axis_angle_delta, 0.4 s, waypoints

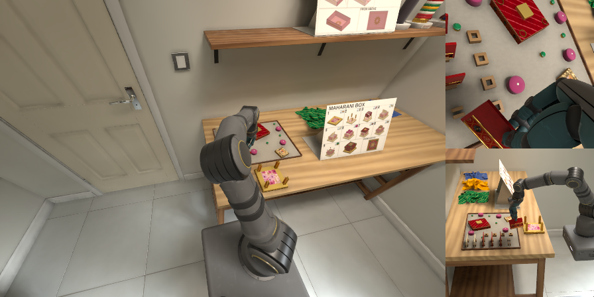R 474 -80 131, -17 35 -92, 40 -83 -39, 0, tips 13 33 104, 18 45 105, 4 45 106. Base. Camera 16 141 680, 65 -15 -75, -23 -97 0

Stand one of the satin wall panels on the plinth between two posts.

position: -2.2 -3.1 0.8; rotation: 0.08 0.02 -1.00 32.8; thumb: 0.1 1.0 -0.4; index: 0.0 -0.6 -0.3; middle: 0.0 -0.4 -0.2
base: 0.0 0.0 0.0
